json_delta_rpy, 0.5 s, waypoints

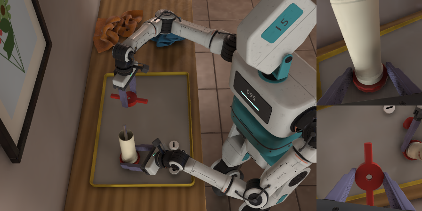R 470 -358 176, 0 0 -100, 80 61 0, 66. L 563 -191 27, 49 -71 -50, -82 -57 0, 84. Base. Camera 825 652 1410, -28 -57 -77, -88 48 -4

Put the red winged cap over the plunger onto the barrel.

{"right": {"position": {"x": 47.4, "y": 83.3, "z": 71.9}, "rotation": {"roll": 0.1, "pitch": 0.3, "yaw": 30.5}, "grip": 0.44}, "left": {"position": {"x": 1.1, "y": -0.5, "z": -1.4}, "rotation": {"roll": 0.1, "pitch": 0.1, "yaw": 0.0}, "grip": 0.58}}
